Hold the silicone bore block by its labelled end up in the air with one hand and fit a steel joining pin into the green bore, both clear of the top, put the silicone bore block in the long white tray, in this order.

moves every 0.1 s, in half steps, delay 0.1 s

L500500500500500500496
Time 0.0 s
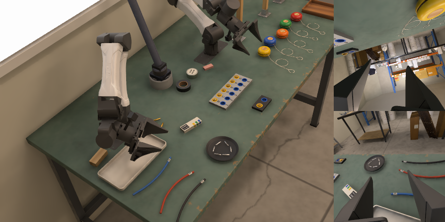C544 R473744463588541476472503404075 L568746589568548444573458554075

R501500504495496504500 L497494490500506500500
R503502510488488507500 L493486475499514498495
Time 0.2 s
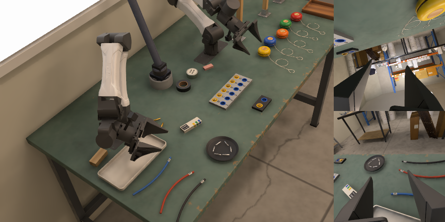C544 R473744463588541476472503404075 L568746589568548444573458554071

R505504516480480513500 L486482455500526500500
R506504518474472515500 L479480438501536502496
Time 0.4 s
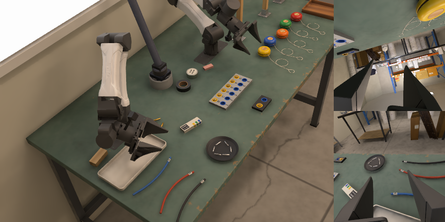C544 R473745463588541477474502403075 L568747588567549444574458552067

R504502519466468518500 L472474423502546503500
R504506519461462522497 L466474413505552506496
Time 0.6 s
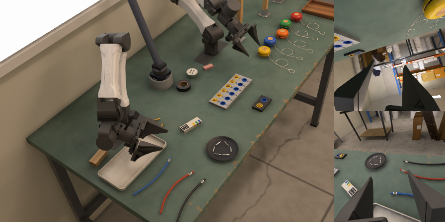C544 R473745464588543480479497402075 L566747585561552440579459545063

R505508524460460523500 L463476408506556508500
R505510526458456524500 L459480406509558508496
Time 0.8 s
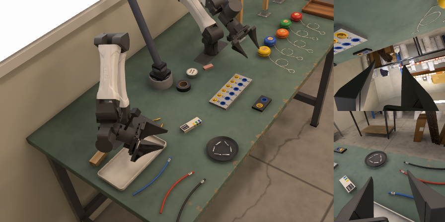C544 R474745465588544483487488402072 L564747580553555435585460535059

R505512526458456524500 L459482406509560508500
R505512526458456521500 L457484407507560510496
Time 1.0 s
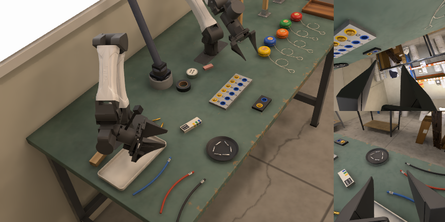C544 R474745466587547487496479402072 L561747574542559431590462522055

R504512525458456521500 L455490414510558510500
R504512525460456520500 L452494421512558513496
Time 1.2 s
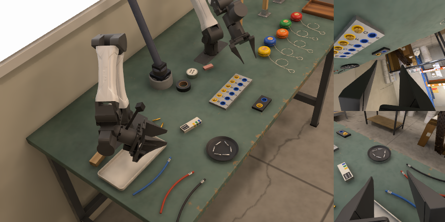C544 R475746468586549491507470405072 L559747568531564429593465509051

R502512523459454519500 L449496426514558515500
R502512523459454519497 L449498429515558516496
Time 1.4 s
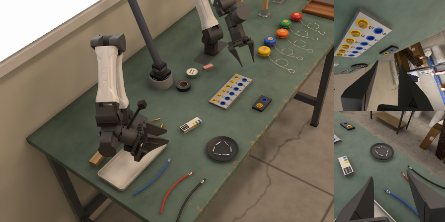C544 R475746469585552494517462409072 L556747562520567428595468496047

R501512522460454517500 L445500431518560517500
R501512522460454517500 L444500432518560517496
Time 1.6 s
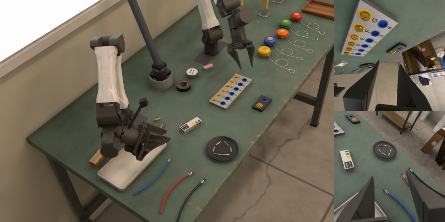C544 R476746471584554498527455415069 L553748557509570429595472483043

R500512520459454516500 L444500432518560517500
R500512520461454515500 L446500435516560518496
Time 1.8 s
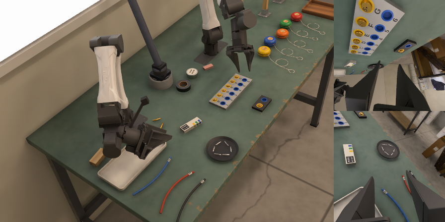C544 R476747472582557502537449422069 L550748551497574432592477470039

R500512520461454515500 L446500438517560520500
R500512517461454515497 L447502443520558520496
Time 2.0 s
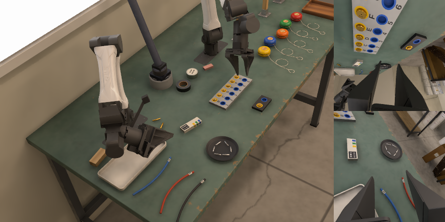C544 R477747473581559505545444431069 L548748546486576436589481458035

R500512517460454513500 L445502444520558520500
R500512517461454512500 L445504447520558520500
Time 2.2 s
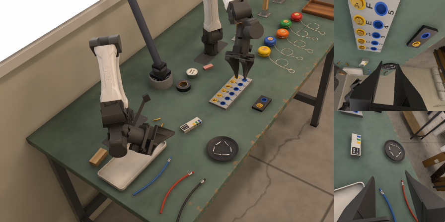C544 R477748475579561508553439441066 L545748541475578442583487446031

R499512516461454512500 L447504450519556518500
R499512516463452511500 L452506453517550520500
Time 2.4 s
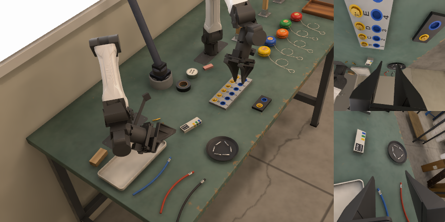C544 R478748476577563511560435453066 L542748535465579449576492436031

R498510514462452509500 L462504456514542515500
R498510514462452509500 L473502458508530511500
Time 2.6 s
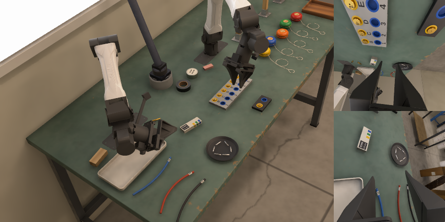C544 R478749477575565513565433465066 L540748530458579456569496428031

R498510514460452507500 L480500470
R500508513460452507497 L486500485
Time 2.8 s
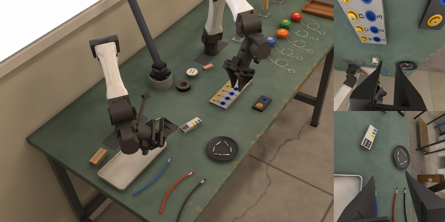C544 R478749479572567516569431478066 L539748527453579460564499423031

R498506511459452506500
R499504508459452506500
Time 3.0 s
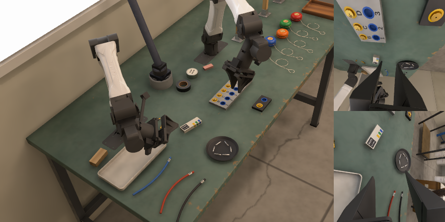C544 R479750480570569518571430491063 L539748526452579461562499422031

R499504508458452504500
R499504508460452503500 L492502496
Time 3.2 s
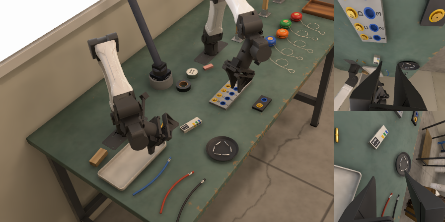C544 R479750481567571520572431505063 L538748526452579462562500422031

R500504510460450503500
R499502508460450503500
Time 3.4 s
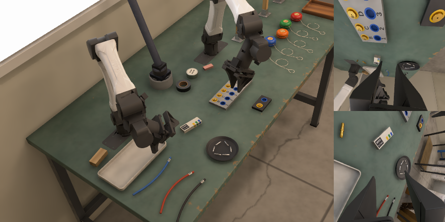C544 R480750483565573522571432518063 L538748526452579462562500422031

R500502507460450503500
R500502507461452502497
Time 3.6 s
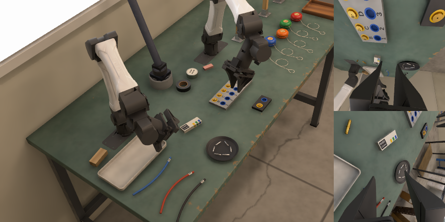C544 R480751484562575523568434531063 L538748526452579462562500422031

R500502507460452500500
R500502507462450499500
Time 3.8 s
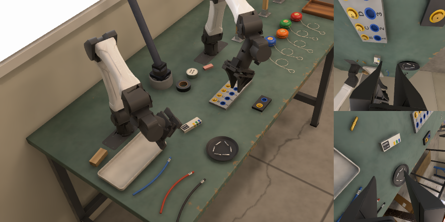C544 R480751485559577525564437544060 L538748526452579462562500422031

R501500504462450499500
R502500503462450499500
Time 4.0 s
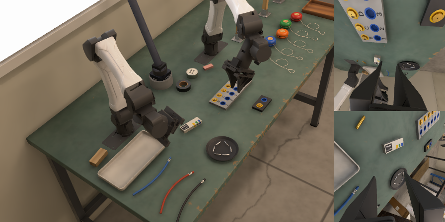C544 R481752487557578526558440555060 L538748526452579462562500422031

R502500503462450496500
R504500502462450496500
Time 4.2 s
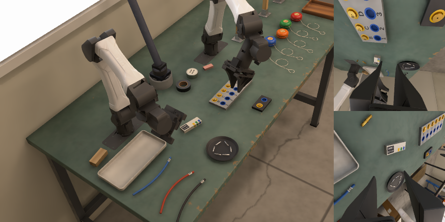C544 R481752487554580526550444566060 L538748526452579462562500422031

R507498500461450495500
R512496496460448493497
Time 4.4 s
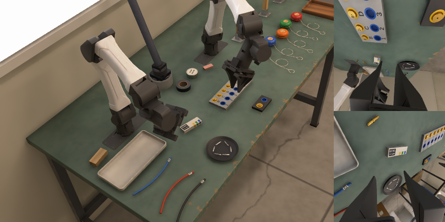C544 R481753489552581527542448575060 L538748526452579462562500422031

R514496495460448493500
R514496495461448492500
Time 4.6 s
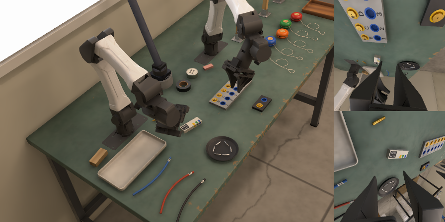C544 R482753490549582527532453583057 L538748526452579462562500422031

R512496496461448492500
R513494498463448491500
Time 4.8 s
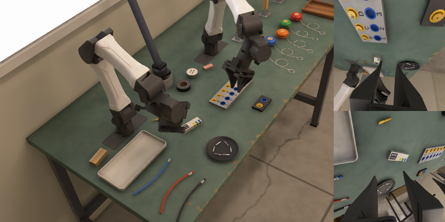C544 R483753491547584528521459589057 L538748526452579462562500422031

R514494499462448489500
R514492499462448489500
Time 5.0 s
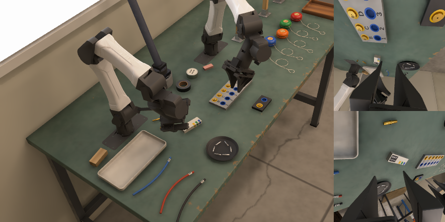C544 R483754492545585528509465593057 L538748526452579462562500422031

R510498500463448491500
R505506504467448493497
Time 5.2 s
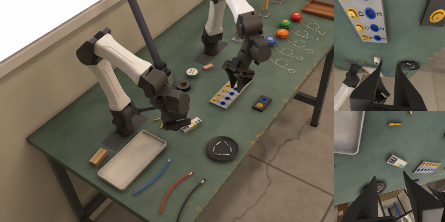C544 R483754493543586527497471596057 L538748526452579462562500422031

R502510503468448494500
R504510505468448494500
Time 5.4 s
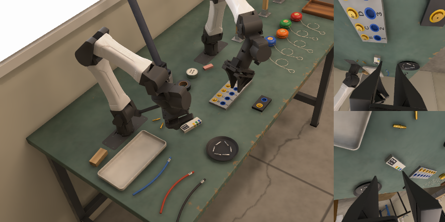C544 R484754494540587527485477596054 L538748526452579462562500422031

R504510505468448494500
R505508506470448493500
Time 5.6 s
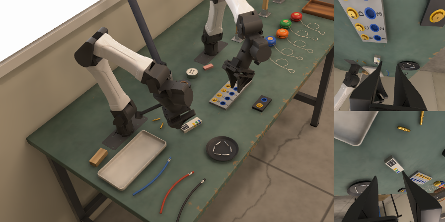C544 R484755495538589526473483595054 L538748526452579462562500422031

R506510505470450493500
R509510506471452492500
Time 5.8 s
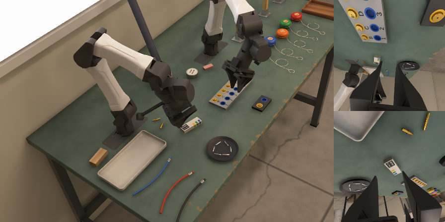C544 R485755497536590526462489592054 L538748526452579462562500422031

R514518505474458492500
R516526505480466493500
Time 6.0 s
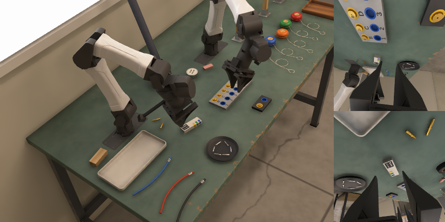C544 R485755498535590525452495587054 L538748526452579462562500422031

R517528502484476495500
R514522499489484496500
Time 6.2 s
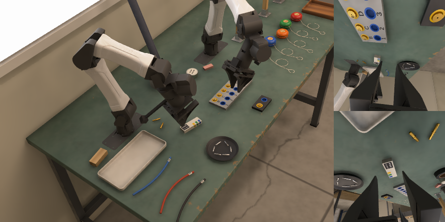C544 R486757499534591524445499583054 L538748526452579462562500422031

R510516497
hold
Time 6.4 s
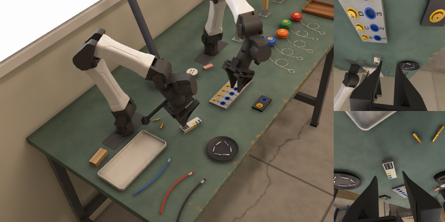C544 R487758499534591523442501581054 L538748526452579462562500422031

hold
R497514502498498504500
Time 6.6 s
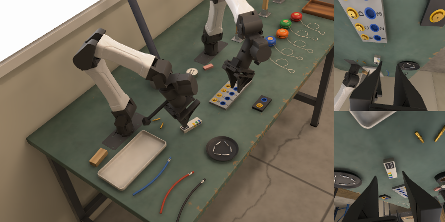C544 R488758499535591523441502581054 L538748526452579462562500422031

R490520507500500507500
R487522510502500509500
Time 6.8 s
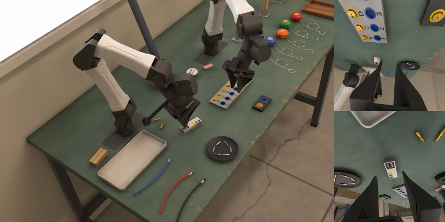C544 R488758499535591523441502581054 L538748526452579462562500422031

R489522508
hold
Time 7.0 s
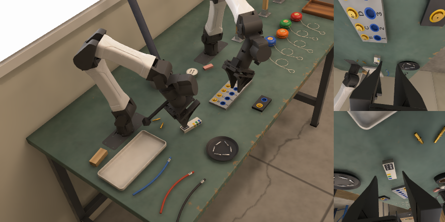C544 R487759499534591523441501581054 L538748526452579462562500422031

hold
R498510501
